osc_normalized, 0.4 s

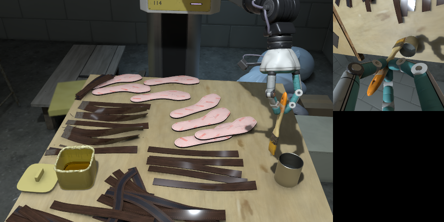R 812 351 240, 46 9 -89, -70 65 -30, 6, tips 0 -12 146, 7 4 143, -11 6 146. Camera 1518 137 704, -82 -9 -57, -10 99 0

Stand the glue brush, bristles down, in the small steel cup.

[-0.036, 0.342, 0.003, -0.004, 0.002, 0.054, 1.00, 0.000, 0.000, 0.000, 0.000, 0.000, 0.000, 0.000, 0.000, 0.000]
